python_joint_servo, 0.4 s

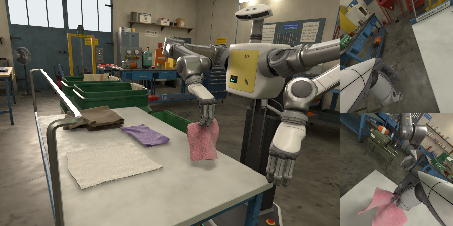R joints 97 11 -84 86 102 -42 -10, 517 283 982, 0 -1 -100, -16 99 -1, 0, tips 18 48 133, 20 64 136, 5 61 136, -11 55 131. L joints 39 108 -72 121 55 -44 83, 474 590 921, -14 -10 -98, -81 -55 18, 31, tips 15 -27 134, 25 -74 136, 7 -75 136, -11 -75 132. Torso joints 720. Base. Camera 977 976 1236, -40 -88 -26, -92 40 4
right.servo_j([1.700, 0.200, -1.472, 1.506, 1.779, -0.728, -0.168])
right.gripper.move(0.000)
right.move_thumb(0.018, 0.048, 0.133)
right.move_index(0.020, 0.064, 0.136)
right.move_middle(0.005, 0.061, 0.136)
right.move_ring(-0.011, 0.055, 0.131)
left.servo_j([0.686, 1.884, -1.263, 2.116, 0.959, -0.768, 1.452])
left.gripper.move(0.031)
left.move_thumb(0.015, -0.027, 0.134)
left.move_index(0.025, -0.074, 0.136)
left.move_middle(0.007, -0.075, 0.136)
left.move_ring(-0.011, -0.075, 0.132)
torso.move(0.720)
base.move(0.000, 0.000, 0.000)

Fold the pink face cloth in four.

right.servo_j([1.686, 0.186, -1.509, 1.497, 1.771, -0.689, -0.172])
right.move_thumb(0.022, 0.080, 0.115)
right.move_index(0.021, 0.040, 0.125)
right.move_middle(0.005, 0.049, 0.129)
left.servo_j([0.686, 1.883, -1.263, 2.116, 0.958, -0.768, 1.453])
left.move_middle(0.007, -0.074, 0.136)
